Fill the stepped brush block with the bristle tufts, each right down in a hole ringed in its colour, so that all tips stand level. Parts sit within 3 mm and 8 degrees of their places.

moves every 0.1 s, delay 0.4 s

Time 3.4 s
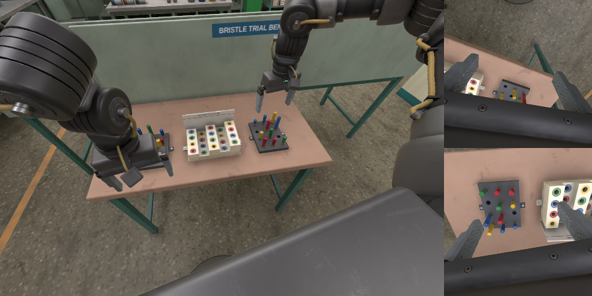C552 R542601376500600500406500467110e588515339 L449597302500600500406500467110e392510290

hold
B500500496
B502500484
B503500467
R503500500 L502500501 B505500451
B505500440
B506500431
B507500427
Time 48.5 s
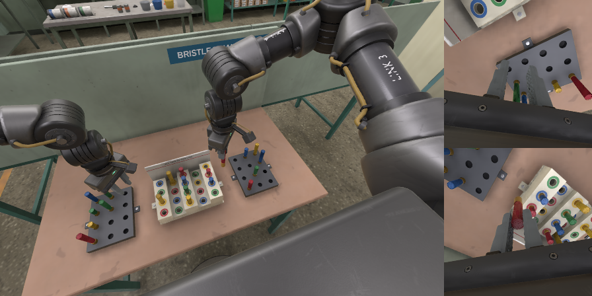C552 R495620336501600500461501408016e551525348 L412637316500600500465500406027e369541285

R482539488e474527498 L469504505
R492544495 L475505504
R498540499 L482506504
R501529500 L490508502
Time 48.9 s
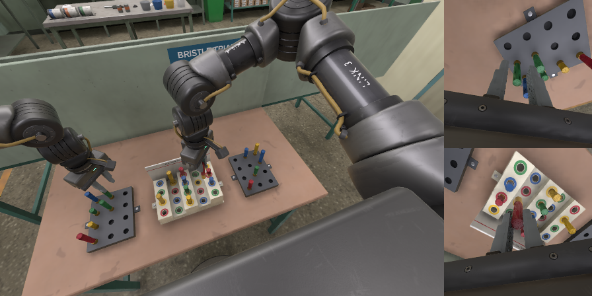C552 R478623326501600500461501408016e531528346 L397638319500600500465500406027e363541278

R502519500 L496507500
R500509499 L499504499
R500503499
L500500500
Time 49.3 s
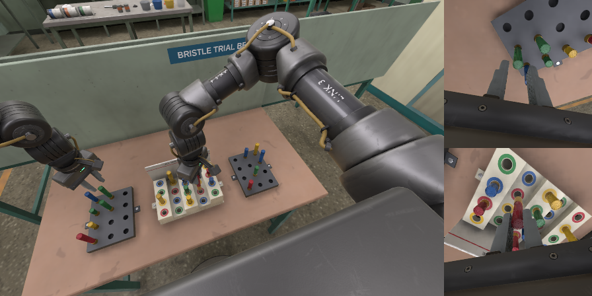C552 R475640323501600500461500408016e523539345 L387640320500600500465500406027e360542274

hold
hold
R501501501 L501503500
R501503501 L501507500
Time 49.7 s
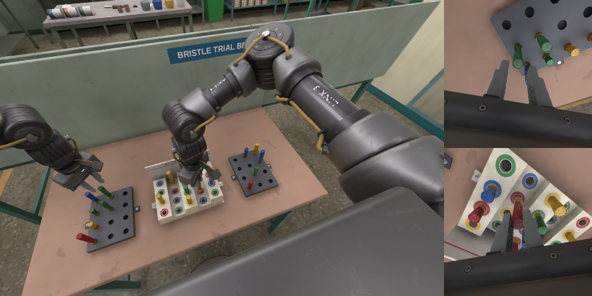C552 R475643323500600500461500408016e522544346 L386642321500600500465500406027e359544275

R501509500 L500511500
R501514500 L500513500
R501517500 L500514500500501500500e502506503
R500517500 L501513500e503504504
R500511500 L501510501e503506503
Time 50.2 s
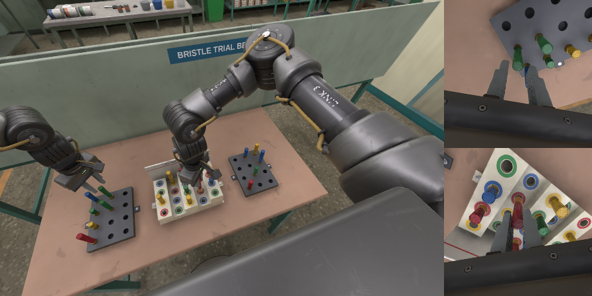C552 R475644324500600500461500408016e522544346 L387644320500600500465500406027e359544275

R501503501 L500508501e500505501
R501501501 L499505501
R501500501
hold
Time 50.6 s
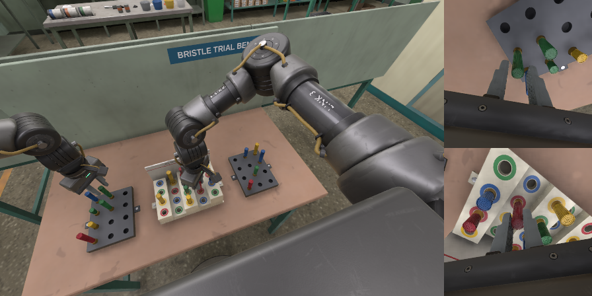C552 R475649324500600500461500408016e522548346 L387649321500600500464500407027e360547276

hold
R501500500500500500511 L501499500500500500473
hold
hold
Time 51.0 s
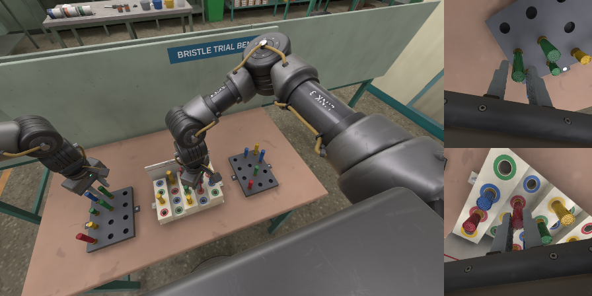C552 R475648323500600500461500408016e522548346 L387651320500600500464500407027e361548276

R500499500
hold
hold
R500498500 L500495499
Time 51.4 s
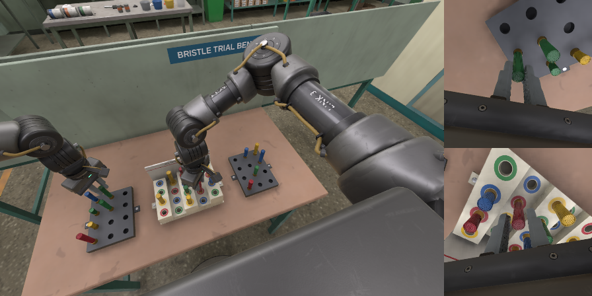C552 R475648324500600500461500408027e523548346 L387650321500600500464500407016e361548276

R500493500 L500487500
R500486500 L503473500
R500479500e501480499 L507460499
R504475500e505477500 L516452496
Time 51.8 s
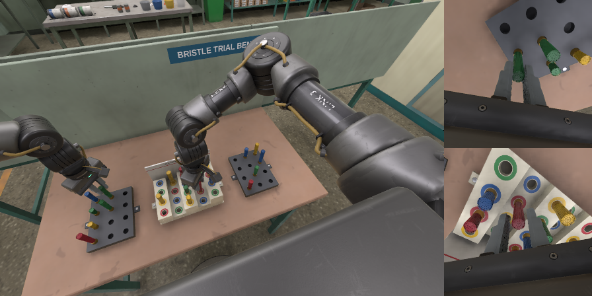C552 R475648324500600500461500408027e523548346 L387650321500600500464500407016e361548276

R510476500 L526451494
R519482502 L536457492
R528489504 L545463492
R536495504 L550472491
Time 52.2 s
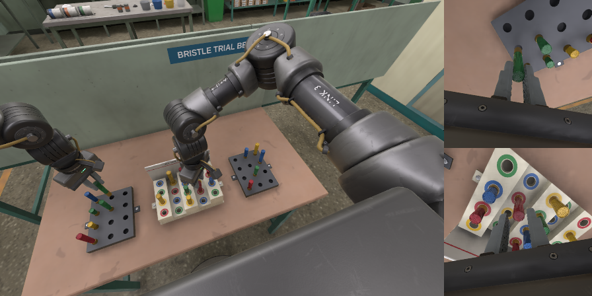C552 R475642324500600500461500408027e523544346 L388639320500600500464500407016e360542275

R540499504 L554480490e527477520
R541501505 L556487489e532477523
R540502505 L558493488e536484526
R539503504 L558498487e537495527
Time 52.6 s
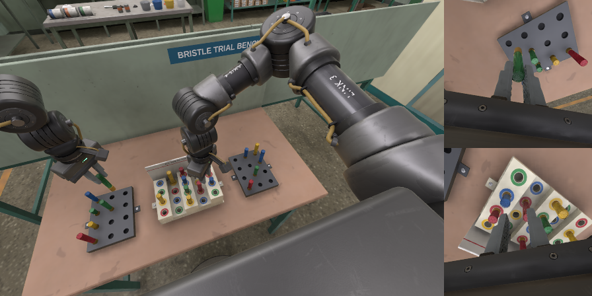C552 R483636325500600500461500408027e530537348 L403622317500600500464500407016e363531276

R539505504 L558500488e539497527
R539508504 L556503489
R539510504 L553508490
R536512504 L546521491
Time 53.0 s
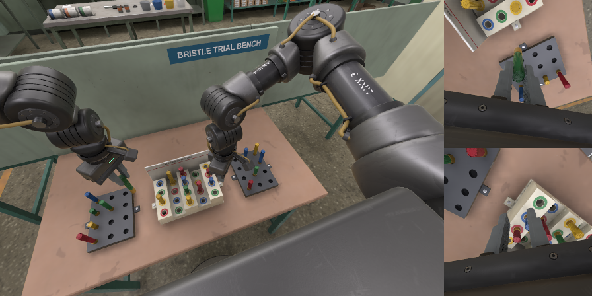C552 R499636326500600500461500408027e544537350 L425618313499600500464500407016e375523285

R532514504e530508498 L535537492
R524516502e522512498 L522546495
R515516502e517512499 L511547497
R508514501 L504538499
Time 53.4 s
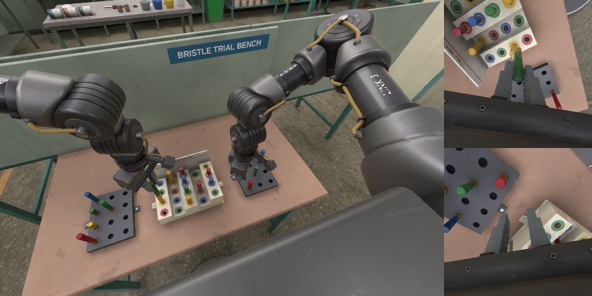C552 R515639328500600500462500408027e560539351 L447620308500600500464500407016e391523296

R503511500 L501526499
R501507499 L500514500
L500506499
R500501500
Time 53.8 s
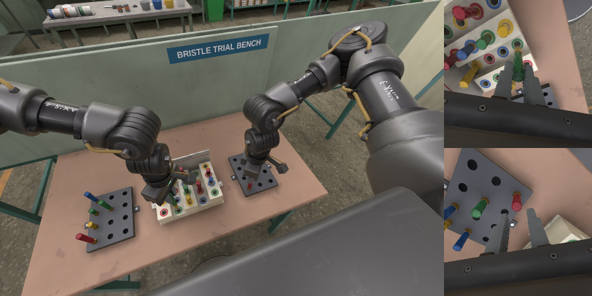C552 R523645329500600500461500408027e570544350 L455637306500600499464499407016e402537303

hold
hold
R500503499 L500501501
R499507499 L500503501
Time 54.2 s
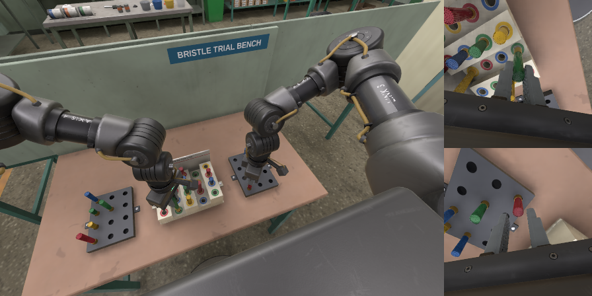C552 R524648329500600500462500408027e571547350 L456643306500600500464500407016e403543304

R499511499 L500508501
R500513500 L500513500
R500514500 L500517500
R500513500 L500517500
R500510500 L500510500
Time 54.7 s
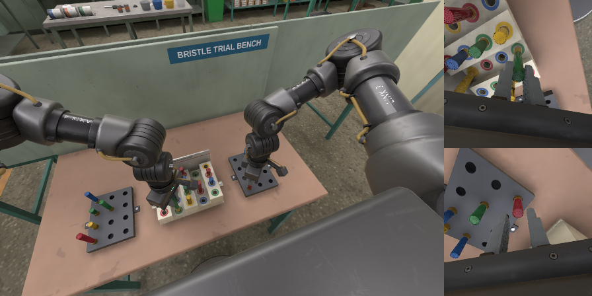C552 R524649329500600500461500408027e571548351 L456643306500600500464500407016e403544304

R500507501 L500502500
R499504501 L500500500
L500498500
hold
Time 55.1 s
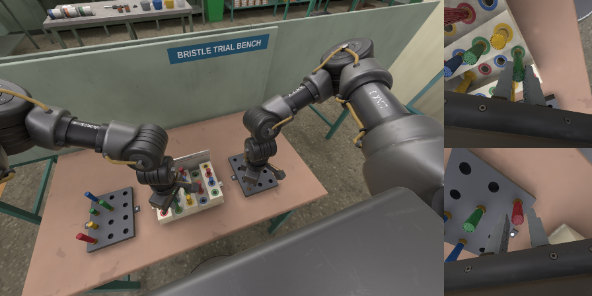C552 R524655329500600500461500408027e570553351 L456648307500600500464500407016e403548305

hold
R500499499500500500473 L500498500500500500511
hold
R500500500
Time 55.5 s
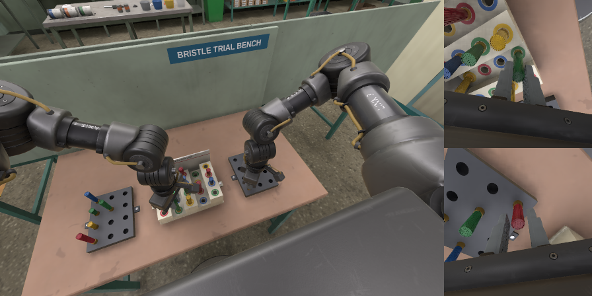C552 R524657329500600500461500408027e570554350 L456648306500600500464500407016e403548304

hold
hold
hold
R500496500 L500497500
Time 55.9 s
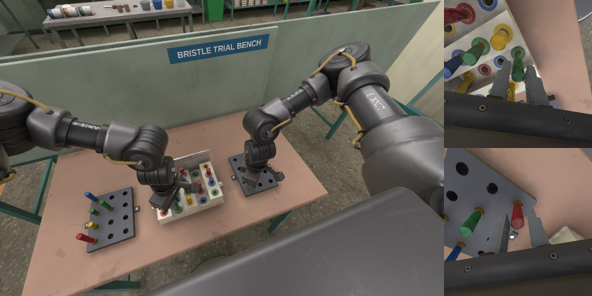C552 R524657328500600500461500408026e570554351 L456648306500600499464500407027e403548305

R500487500 L500491500
R498474499 L499481500
R493460498e493465500 L498473499
R484453494 L490472497
R473452490 L478479495
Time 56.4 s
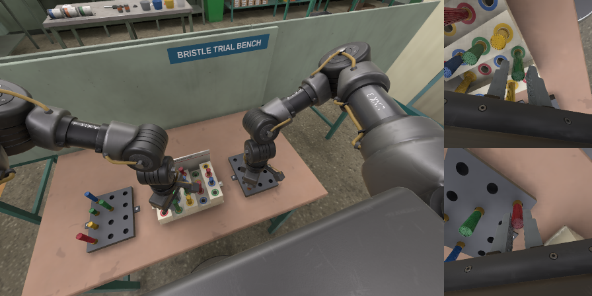C552 R524656329500600500461500408016e570554351 L456648306500600499464499407027e403548304

R463459487 L465488492e468485485
R455466485 L456495492
R450475484 L452499491
R448482482e443483491 L452500491
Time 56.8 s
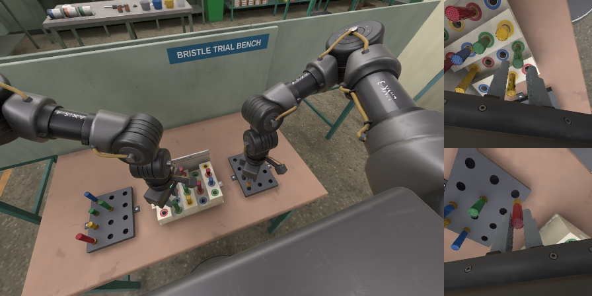C552 R521642328500600500461500408016e567542351 L454638306500600500464500407027e401540303

R446489481e442489489 L453500490
R445494481e443496487 L453500490
R445498481e445501485 L453501490
R444500481e447502483 L452502491
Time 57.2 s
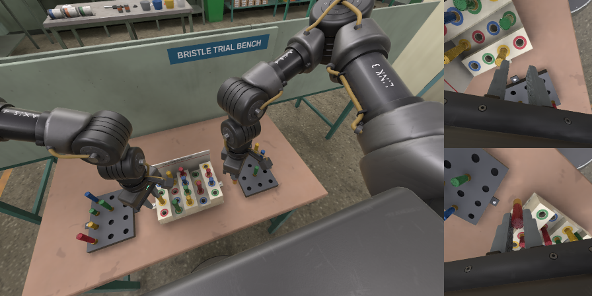C552 R505628322500600500461500408016e551530350 L439636303500600500464500407027e386537296

R444500481e449503480 L453503491
R445500481e451504477 L453505491
R446500481e453505475 L454509491
R446500481e455505473 L455513491
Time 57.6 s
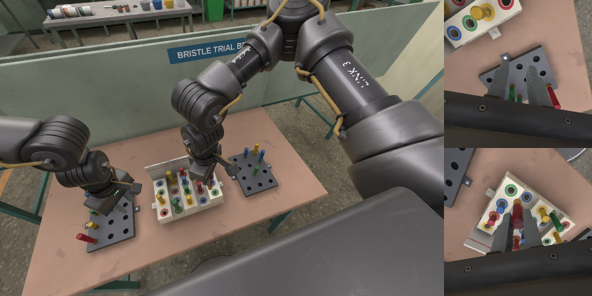C552 R483625315501600500461500408016e527528345 L420636300500600500464500407027e369536284

R451506484e460508474 L458518492
R462518487 L462523493
R477529492 L470526494500499501500
R490537497 L480526496
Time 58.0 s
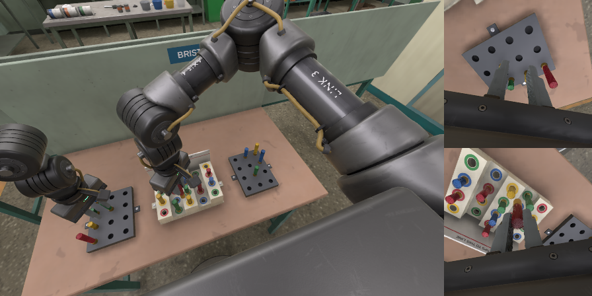C552 R461625308501600500461500408016e507529336 L401638296500600500464500407027e356538269

R499535501e496532502 L490522498
R502527501e500528504 L496517500501500500500
R502515501e502519504 L499510500
hold
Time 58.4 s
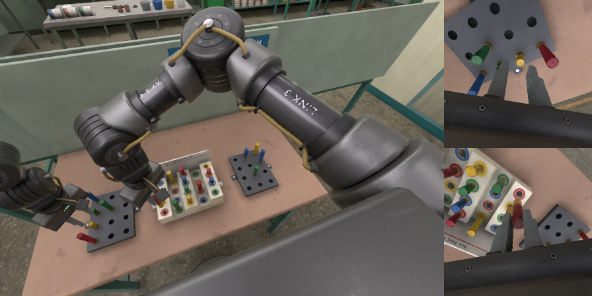C552 R445631302501600500461500408016e494535328 L386646294500600499465500406027e349544259

R500501499
hold
hold
hold
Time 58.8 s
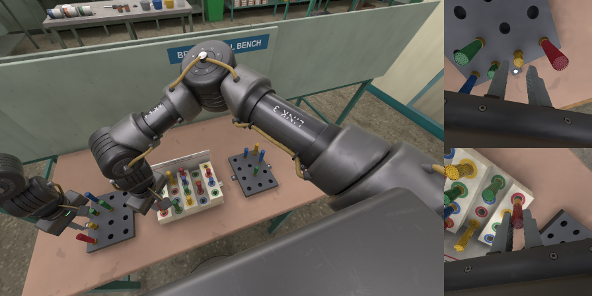C552 R444643302500600499461500408016e492546328 L383654293500600500465500406027e348548257

hold
R500501500 L501503500
R500504499 L501507500
R500510499 L501512500
R501514500 L500514501
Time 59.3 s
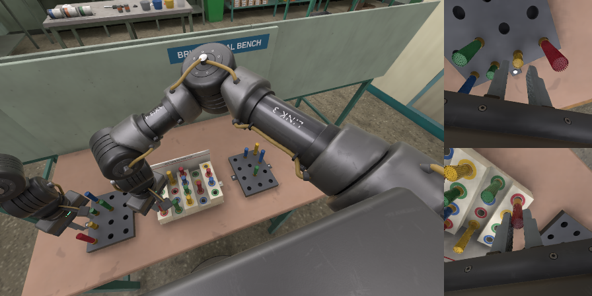C552 R444643302500600500461500408016e492546328 L383654293500600500465500406027e348548257

R501517500 L501515500
R500517500 L501513500
R500511500 L500510500
R501504500 L499507501
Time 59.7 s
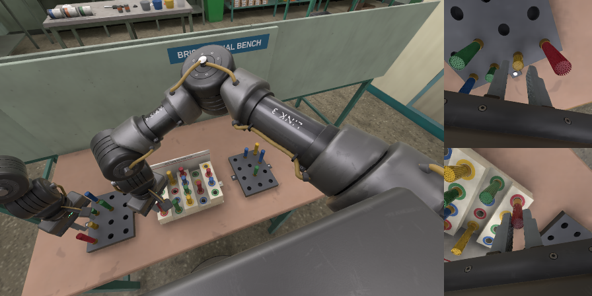C552 R444644302500600500461500408016e492547328 L383656293500600500465500406027e348550258

R501502500 L499505501
R500500500
hold
hold
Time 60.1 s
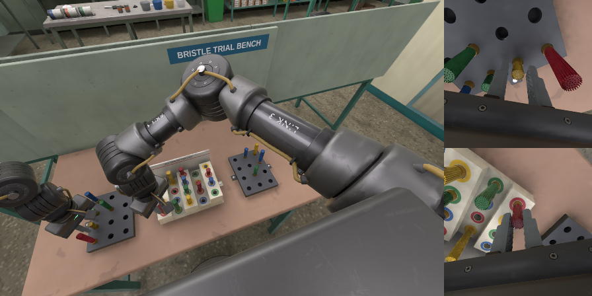C552 R444648302500600500461500408016e491551328 L383661293500600500465500406027e348554260

R501500500
R501500500500500500511 L500499500500500500473
hold
hold
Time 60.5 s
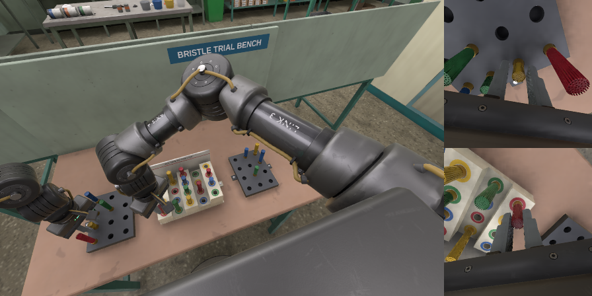C552 R444648302500600500461500408016e492550327 L383663293500600500465500406027e349555259

hold
hold
hold
R500495500 L500495500
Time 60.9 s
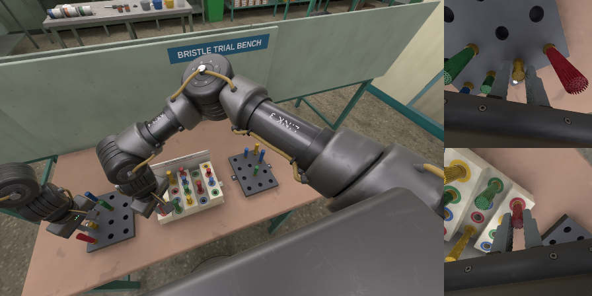C552 R444648302500600500461500408022e492551328 L383662293500600500465500406017e349555259

R500486500 L500487500e500489500
R501475501 L503473502
R503466502 L508459504
R513469509 L516451508
R527481520e527482520 L525451514
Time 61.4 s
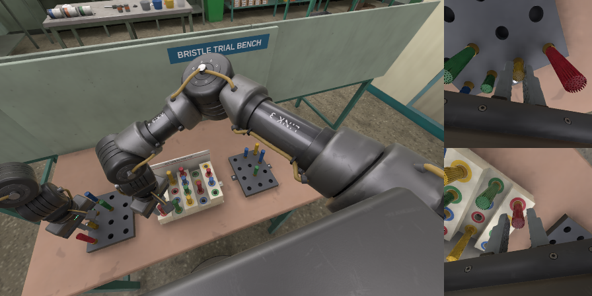C552 R444647302500600500462500408027e492550328 L383661293500600500465500406015e349554259

R539494531e537490526 L534457520
R546499537e545493529 L542465524e527473535
R547500538e549494528 L547474527
R548500537 L550481528
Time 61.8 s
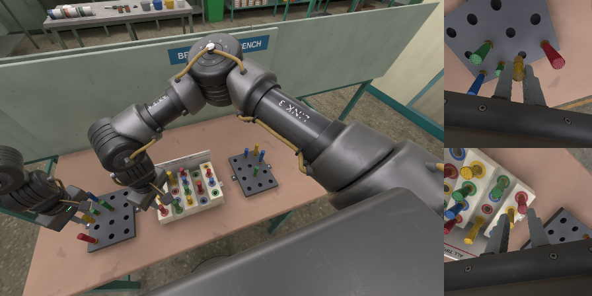C552 R447636305500600500462500408027e495543330 L387646296500600501465501406015e349545260

R548500536 L551488528
R547500536 L552495528
R547500537 L552499529
R547500537e552495512 L553500530
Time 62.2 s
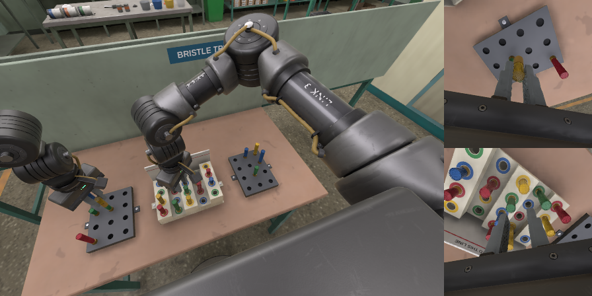C552 R465635318500600500462500408027e511538340 L403632304500600500465500406015e358534271

R547500537e552495509 L553500530
R547500537e552495506 L553500529
R547500537501500500500e551497503 L552500529
R547500536e548496500 L552500529500500500500
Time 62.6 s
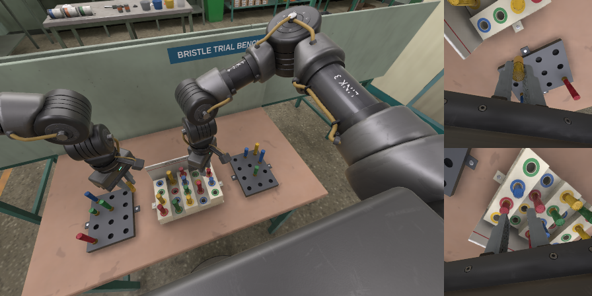C552 R484635333500600500462500408027e533538348 L424630316500600500465500406015e375533288

R547501536 L552501529
R547502537 L553503529
R546505536 L551506529
R547508536 L551510529
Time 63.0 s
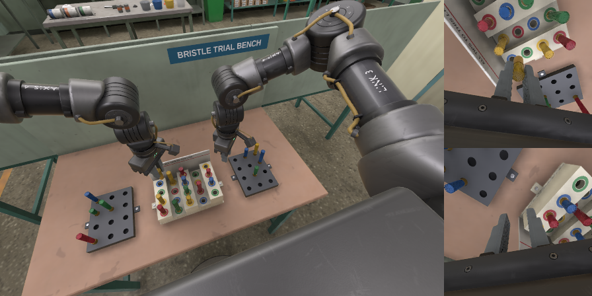C552 R503635347500600500462500408027e554536351 L445630327500600500465500406015e395534300

R543512533e528506495 L545516526
R536516529e521507496 L537521521
R525517521 L524523514
R513517511 L511521507
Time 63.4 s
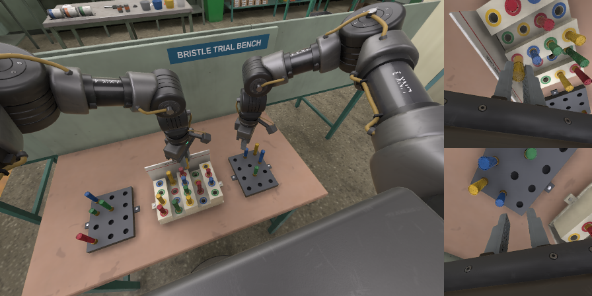C552 R521637362500600500462500408027e571536349 L466632339500600499465499406015e417537307

R504512503 L502514502
R500506500 L498507500
hold
hold
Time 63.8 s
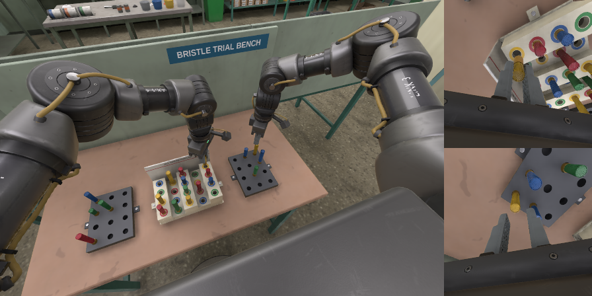C552 R534643372499600500462500408027e580540348 L479640346499600499465499406015e437544309

hold
R500503499 L499501500
R499507499 L498504500
R499511499 L499509500
